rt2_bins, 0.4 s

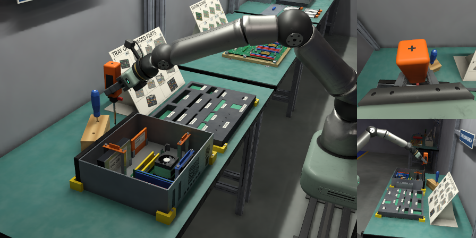R 752 293 263, 80 6 -60, 8 -100 1, 42. Base. Camera 93 1262 800, 35 -80 -49, -91 -42 3

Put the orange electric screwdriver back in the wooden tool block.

0 173 130 118 127 127 178 181 128 128 128
